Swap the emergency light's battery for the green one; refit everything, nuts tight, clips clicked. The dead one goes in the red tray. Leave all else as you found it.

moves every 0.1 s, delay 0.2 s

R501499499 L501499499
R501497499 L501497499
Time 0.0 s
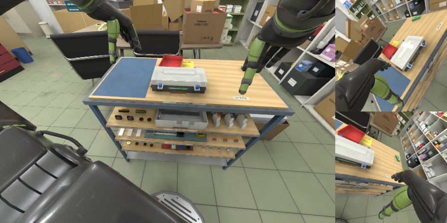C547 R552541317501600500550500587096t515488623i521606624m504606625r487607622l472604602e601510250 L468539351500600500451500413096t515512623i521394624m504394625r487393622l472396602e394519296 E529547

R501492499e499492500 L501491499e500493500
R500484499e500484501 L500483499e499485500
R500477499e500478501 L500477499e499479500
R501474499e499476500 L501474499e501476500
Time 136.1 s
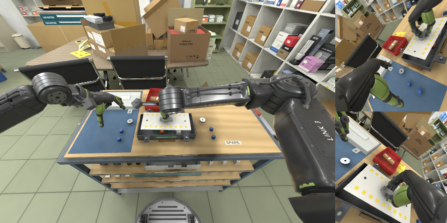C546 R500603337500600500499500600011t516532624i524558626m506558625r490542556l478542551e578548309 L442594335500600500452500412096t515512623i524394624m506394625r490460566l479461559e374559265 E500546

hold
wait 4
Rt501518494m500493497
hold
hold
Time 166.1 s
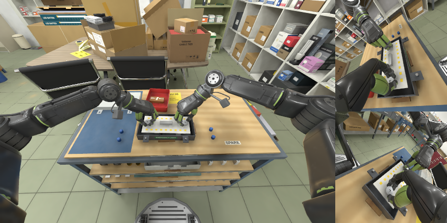C546 R523609336500600500403500475016t509533623i525565625m505563623r490543556l478542551e602558297 L478608335499600499403499476008t521463622i523445623m505435623r490459557l478458551e393568291 E500546

R499498500500507500500t517529487i497484494m500491496 Lt498474488i498509497
Rm500496498 L500497505501502500500
Li498511496m500512496
hold
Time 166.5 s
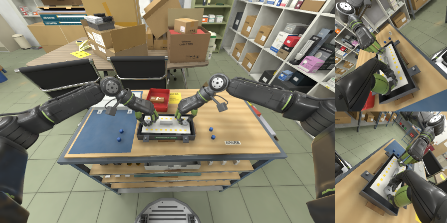C546 R523609337499600500400499495013t511534623i523566625m505559622r490543555l478542551e605558295 L478608335500600499400500495003t523459622i523446623m505435623r490457556l478458551e395569292 E500546

hold
Rt512521491i498486495m500498499 Lt495476488i498512495m500512495
Rt504507498i499495499m500499500
Rt500499500i500501500m500501500
Rt500497500i500503500m500503500
Rt501496500i500505500m500505500 Lt494476488m501513495
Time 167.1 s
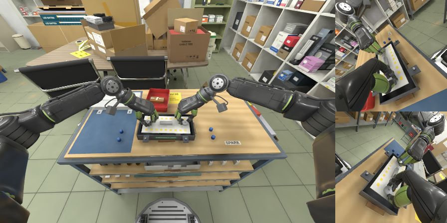C546 R523609337499600500400499496014t511533623i523566625m505560622r490543555l478542551e605557295 L478608335500600499400499496000t526457621i524447624m505437623r490457556l478458551e395569293 E500546

Rt504487500i500511500m500514502r500498504l501498504
Rt506486501i500506501m501516503r500499503l500499503 Li497512495
Rt505489501i500503500m501509502r500498507l501498506 Lm500514495
Rt502497501i500499500r500499504l500499503 Li497513495
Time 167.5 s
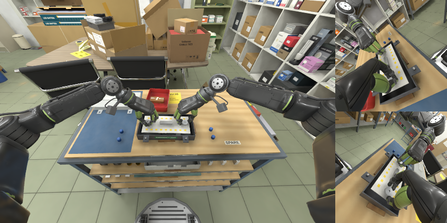C546 R522609336499600500400499495028t511526623i523572625m505566623r490542556l478541551e605557295 L478608336500600499400500496000t526457622i524447624m506436624r490457556l478458551e395569293 E500546

Rm500499501l500500503 Lt494475487
R500499499500498500500t500503500m500501501r500500504l500500503e499497501 L499498503
R500499499501488500500t500508499i500498500m500499500r500500503e494498505
R500499500501476500500t500502500i501500500r500500503 Le500497501
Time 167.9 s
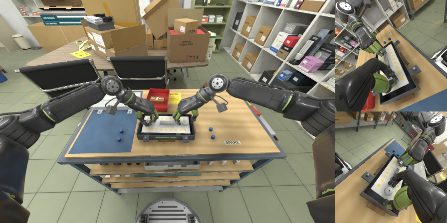C546 R523609337500600500400500495043t515517624i523575625m506576625r490541562l478539557e605557295 L478608336500600499400500496000t526457622i525448624m506437624r490457556l478458551e395569293 E500546

R500500499500467500500t500508499i500496500m500495499r500500499l501500500
R500498500500463500500t500497500i500501500m500499500r500500501l501500501 Lt494474487i495513494m499515494
R499500499500463499500i500501500
R499499499500463500500
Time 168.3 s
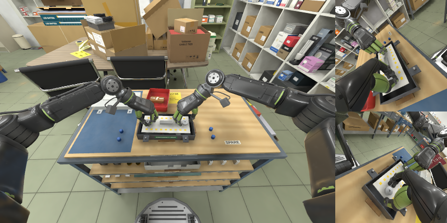C546 R523609337499600500406500465037t515522624i524574625m506574625r490540565l478539559e600558299 L478608336500600499400500496000t526457622i525448624m506437624r490457556l478458551e395568293 E500546

R500499499500462500500e467498515
R500500500501463500500 Li499517493m501513494
R499499500501466499500
R499499499500473499500
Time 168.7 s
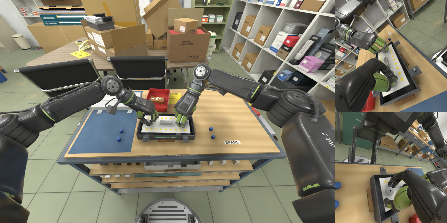C546 R523609336499600500439499420040t515519624i524575625m506574625r490540566l479539560e586559306 L479608335500600499400500497000t526452620i521445625m505439624r490457556l478458551e395568293 E500546

R499499499500484499500 Lt492479489m500513494
Lt492478489
hold
R500499499500500500500t500504500i500495500m500496500 Lm498514493
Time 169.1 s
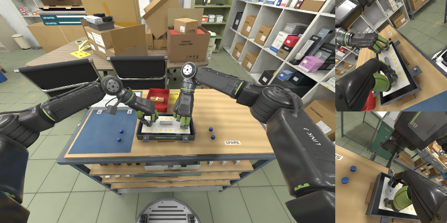C546 R523609336500600500475500403040t515519624i524575625m506574625r490540566l479539560e577558309 L479608336500600499400500496000t528452620i528445626m506439624r490457556l478458551e395568293 E500546

Li492518492
Rt500504500i500495500m500496500 Lt492477488
Rt500503500i500495500m500496500
Rt500503500i500495500m500496500 Li493519492
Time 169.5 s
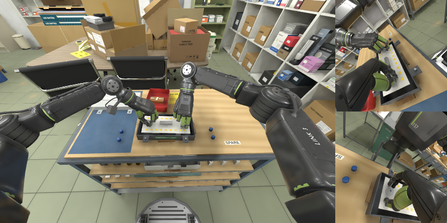C546 R523609336500600500476500403034t515522624i524571625m506571625r490540566l479539560e576558309 L479608336500600499400500496000t528452621i528444626m505440624r490457556l478458551e395568293 E500546

Ri500495500m500496500
Rt500503500i500495500m500496500
R499499500t500503500i499500500m500501500 Lm501514493
Rm500501500
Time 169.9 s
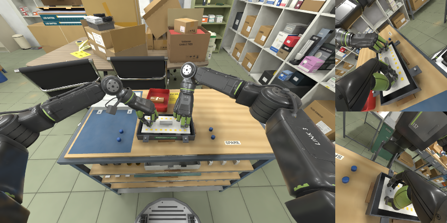C546 R523609336500600500475500403026t515525624i524566625m506567625r490540566l479539560e576558310 L479608336500600499400500496000t528452621i530444626m505440624r490457556l478458551e395568293 E500546

Rt500503501i500501500
Rt500503501 Lt492477487m499515493
Rt500504500
Rt500506500
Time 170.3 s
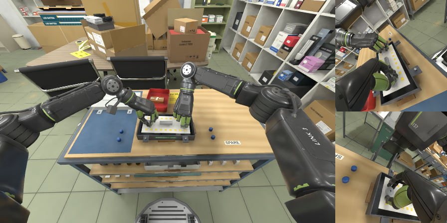C546 R523609336500600499475499403024t515528624i524567626m506568625r490540566l479539560e576558310 L479608336500600499400500496000t528452621i530444626m507440624r490457556l478458551e395568293 E500546

Rt500512496i499492498m500494498r500500499l500500499
Rt502524491i498486496m499488496r500500497l500500497
Rt503533485i497481494m499483493
R499499499500502500500r500500497l501500497
R499499499500509500500r500500497l501501498
R499499499500518500500i497482494r500500497l501501498e514499496
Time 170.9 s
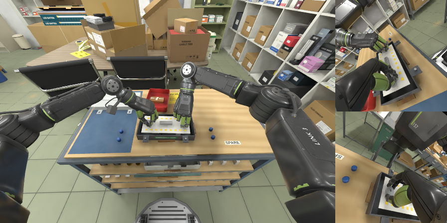C546 R523609336500600500475500403019t516532624i524565626m506566625r490540564l479539558e576558309 L479608336500600499400500496000t528452621i530444626m506440625r490457556l478458551e395568293 E500546

R499498499501523500500r500500497l500500498
R498498500501525500500
R497498500500526501500t505531486i498485494m499483493r500501497l500500498
R497498501500526501500e523500490
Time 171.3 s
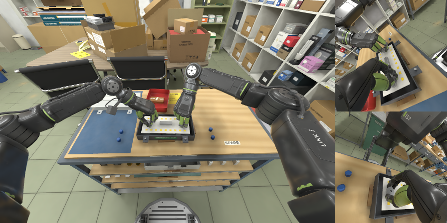C546 R523610336500600500455500411017t514533624i524563625m506566625r490540561l479540555e581559308 L478608336500600499400500496000t528452621i530445626m506440625r490457556l478458551e395568293 E500546

R496498501500527501500
R496498502501527500500t511531486i497488496m499481492r499501498l500501498
R496498502501527500500
R496498502501527501500
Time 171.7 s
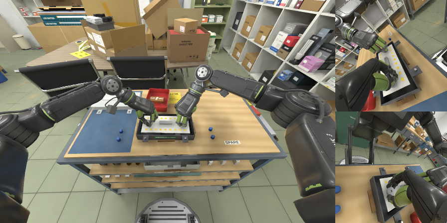C546 R523609336500600499425500434016t509533623i525561624m505567625r490541558l479540553e591559304 L478607336500600499400500496000t528452621i530445626m506440625r490457556l478458551e395568293 E500546

R497498502500527501500t515530487i495486495r500501499l500501499e520494488
R497497502500527500500
R496497503501524500500t518530486
R497497504501521501500t520531486m500481492r500501500
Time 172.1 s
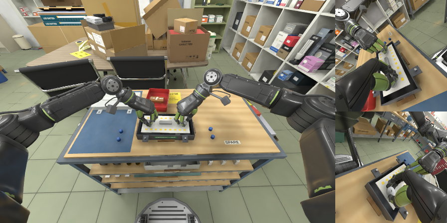C546 R523609336500600499406500466014t506534623i526561625m506567625r490542556l478541551e599558299 L478607336500600499400500496000t528452621i530445626m506440625r490457556l478458551e395568294 E500546

R497497504501514501500
R497498505502508500500t521532485
hold
Rt523532485m499481491
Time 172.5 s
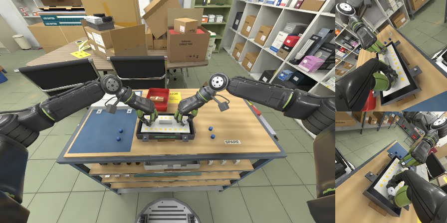C546 R523608335500600499400500491015t506534623i525560625m506567625r490543556l478542551e604556296 L478607336500600500400500496000t528452621i530445626m506440625r490457556l478458551e395568294 E500546

R497498505501503500500
Rt524533484i495486494m499480491
hold
Rt518526490i497489496m499485494 Lt493477487m499514493
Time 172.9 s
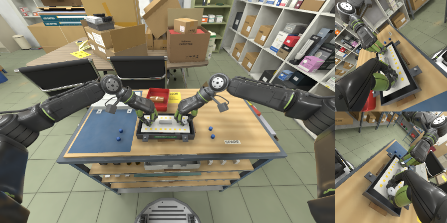C546 R523608335500600499400500493015t507533623i525560625m507567625r490543556l478542551e605556296 L478607336500600500400500496000t528452621i530445626m506440625r490457556l478458551e395568294 E500546

Rt506509498i498496499m499495498 Lt492489494i492511495m499507496r500501502l500501501
Rt499499500i500501500m500501500 Lt490512502i494495499m500494500r500501504l500501503
Rt499497500i499504500m500503500 Lt487528503i496481500m501486501r500503507l501503506
Rt500496500i500506500m500505500 Lt487530504i499482500m501484501r500502508l501502507
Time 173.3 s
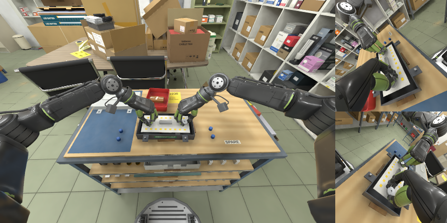C546 R523608335500600499400500493016t508533624i526560625m506567625r490543556l478542551e605556295 L478607336500600499400500496000t528452621i529444626m506440625r490457556l478459551e395568294 E500546

Rt504487500i500510500m500509500r500498503l500498504 Lt486534504i499486500
Rt506489500i498511500m500504500r500497504l500499503 Lt483535504m500496500r500500502
Rt506493500i497507500r500498507l501498506 Lt485526500r500500501
Rt504499500i498501500m500498500l501500503 Lt498502500m500501500
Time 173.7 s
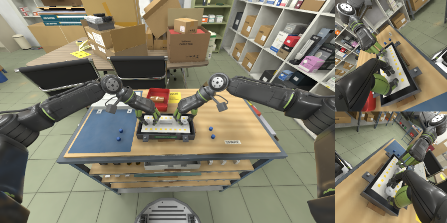C546 R522608337500600500400500495028t508527624i526568625m506573625r490543557l478541552e605556295 L478606336500600500400499496031t523471623i524426626m506424625r490460565l479461559e395568294 E500546

Rr500499503l500500503 Lt504492501
Rr500500502l500500502
Rr500500502 Lt503494500
R500497499r500500502 L500499499500498500500t501496500i500501500m500501500
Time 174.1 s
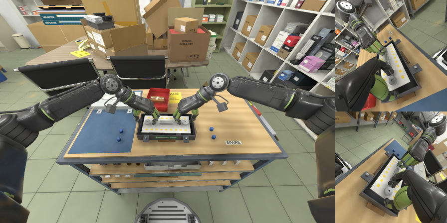C546 R523608336500600500400500495039t514520624i524574625m506574625r490540563l478540557e606555294 L478607336500600500400500496049t512488624i524424626m506424625r490460566l479461559e395568293 E500546

R500488499l500500501 L500499499500487500500t501493499i500505499m500504499
R502478498t501499501r500500501l501499501 L500499499500475500500t500499500i500501500m500501500
R512476494500499500500t501508499i499496499m500496499r500501500 L500499499500468500500
R524481489500498500500t501502500i500498500m500498500 L500499498500464500500t500502500
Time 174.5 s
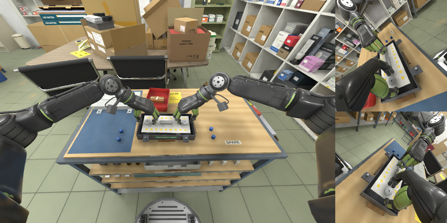C546 R523606336500600500400500495038t514520624i524573625m506573625r490540565l478540558e606555294 L478607336500600500401500488039t515480624i524426625m506426625r490460566l479461559e394567292 E500546

R537490484500496500500t501512498i499494499m500494498r500500499l500500499e525497477 L501499498500462500500
R546496481500495500500t500498500i500502500m500501500r500500501l500500501e529500471 L501499499500462501500
R550499479500496500500t500497501i500501501l500500501e530502466 L501499500500462501500
R548501479500496500500r500500501e526502466 L501500499500463500500
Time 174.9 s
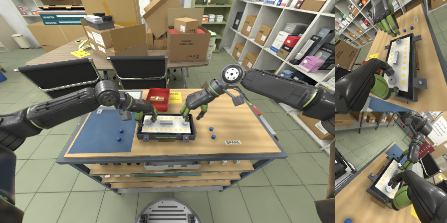C546 R532599332500600500400500492030t515525624i523570625m506570625r490541565l479539559e613552288 L478607336500600500419500441040t515480624i524426626m506426625r490460566l479461559e391566289 E500546

R538499483499496500500m500501501 L500499499500467500500
R526499488 L499499500500474500500
R514499494500499499500 L499499500500484500500
R505499497500499499500 L499500499500493500500
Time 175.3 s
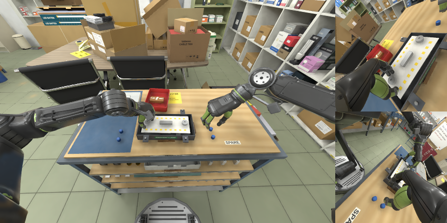C546 R551599324499600500401499486034t515522624i523571626m506572625r490540566l479539560e623553274 L478608336500600500461500408040t515480624i524426626m506426625r490460566l479461559e394567293 E500546

L499499499
R499499499
L500499499500500500500
hold
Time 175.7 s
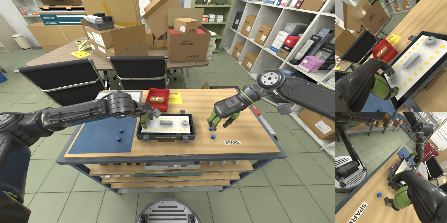C546 R555599322500600500401500485034t515522625i523571626m506572626r490540566l479539560e625553271 L478608336500600500475500403040t515480624i524426626m506426625r490460566l479461559e397568294 E500546

hold
L499499501500501500500
L498499502500502500500t500495500i500506500m500505500
hold
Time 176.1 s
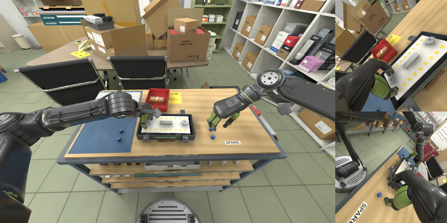C546 R555599322500600500401500485034t515522625i523571626m506572626r490540566l479539560e625553271 L478608336500600500475500403040t515480624i524426626m506426625r490460566l479461559e397568295 E500546

Li500506500m500505500
L500499499t500496500i500506500m500505500
Li500506500m500505500
Lt500496500i500506500m500505500
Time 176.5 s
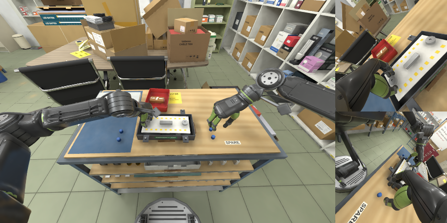C546 R555599322500600500401500485034t515522625i523571626m506572626r490540566l479539560e625553271 L478608337500600500473499404030t515476624i524431626m506431625r490460566l479461559e397568294 E500546

Lt500496500i500506500m500505500
Lt500499500i500502500m500501500
Lt501488497i499507497m500506497r500500499l500500499
Lt502475492i498513495m499511495r500500497l500500498
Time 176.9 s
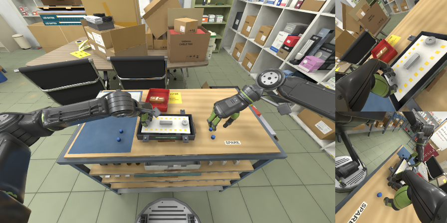C546 R555599322500600500401500485034t515522625i523571626m506572626r490540566l479539560e625553271 L478608337500600500473500404022t515473625i524437626m506436626r490460566l479461559e397568294 E500546

L499500498500502500500t504467486i497517493m499516492l501500497
L499499499501510500500t504469487m499515493r500500497
L499499499501518499500t504469487i497518494m500517493r500500497l501499497
L499498499500523499500r500500497
L500498499500525500500i496518493m500516493r500500497l500500498
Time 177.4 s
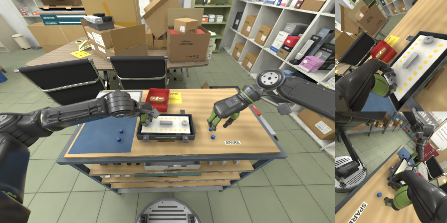C546 R555599322500600500401500485034t515522625i523571626m506572626r490540566l479539560e625553271 L478608337499600500467500405018t516470624i524438625m506437625r490460563l479461556e396568293 E500546

L501499499500526500500t499470488r500500497l500500498
L500499499500526499500
L499498499500525499500t496469487i498517493r500499498l500499498e496495497
L499498499500525500500
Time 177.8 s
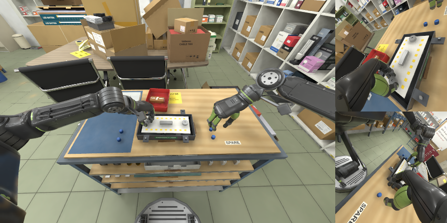C546 R555599322500600500401500485034t515522625i523571626m506572626r490540566l479539560e625553271 L478608337499600500437500423017t520470624i523439625m506438625r491460559l479461554e392567290 E500546

L499499498501526500500t492470487m499513494l500499499
L499498498501526500500t491470487r499499499l500499499
L499498499500526500500
L499498500500526500500t489472487i497515494r499499499l500499499
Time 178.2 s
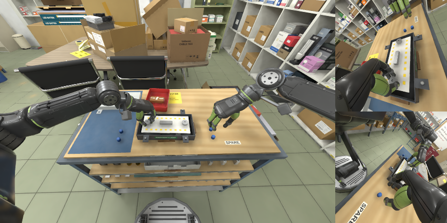C546 R555599322500600500401500485034t515522625i523571626m506572626r490540566l479539560e625553271 L478608337500600500413500451015t524469624i524439625m506440624r491459557l479460552e391565289 E500546

L499498501501524500500
L499498501501520500500t486473488m501514493r500498499
L499498501500513500500
L498498501500506500500t483473488i497513495m501515493
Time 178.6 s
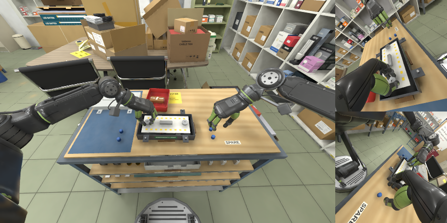C546 R555599322500600500401500485034t515522625i523571626m506572626r490540566l479539560e625553271 L478608337500600500401500485012t525467623i524441625m504439625r490458556l478458551e394567292 E500546

L498498504i498510496
hold
Lt485474487i498508496
hold
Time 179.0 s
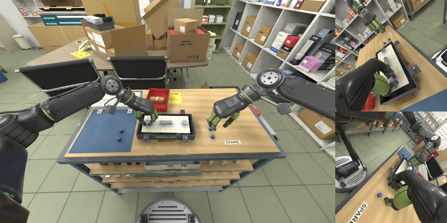C546 R555599323500600500401500485034t515522625i523571626m506572626r490540566l479539560e625553272 L478608336500600499400500498009t522466623i524445624m505439625r490457556l478458551e395568294 E500546

R500502500 Lt493481492i498505498m501513494
R500513500 Lt496493498i500502500m501504498
R500525501 Lt500501500i501499500m500499500
R499531501 L498498505501500501500t499503500i501498500m499497500
R499528500 L498497504t498505500i500496500m499495500
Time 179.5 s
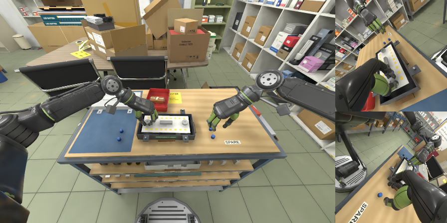C546 R556601323500600500401500485034t515522625i523571626m506572626r490540566l479539560e625554272 L478608336501600499400501498010t523466623i523444624m506438625r490457556l478458551e395568294 E500546

R499516499 L498488502t493512501i501486501m500488500r500502504l500502504
R500504499 L497478502501499500500t489509501i500488500m501494500l500501503e499486502
L491476507500493500500t491513500i498483500m501491500r500502507l501502506e496486499
L483481515500485501500t496507500i498491500r500500504l501501503e492488495
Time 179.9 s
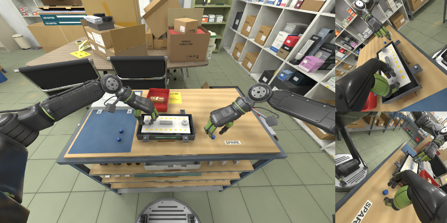C546 R555613322500600500401500485034t515522625i523571626m506572626r490540566l479539560e625558272 L478606337500600500400500498024t523473624i525437625m505431625r490457556l478459551e395567293 E500546

L473489524500476501500i499496500r500500504l500500502
L465496531500470500500r500500502l500500502
L461498535500467500500r500500502l501501502
L462498535500467500500r500500502l501501503
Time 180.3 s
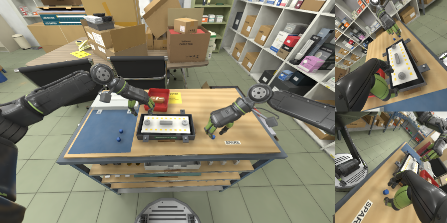C546 R556613322500600500401500485034t515522625i523571626m506572626r490540566l479539560e625558271 L471598343500600500403500477047t515484624i523422625m506423625r490459563l478461556e392561291 E500546

L463498535501466500500
L463498535501466501500r500501501
L462498535500466501500
L463498535500467500500
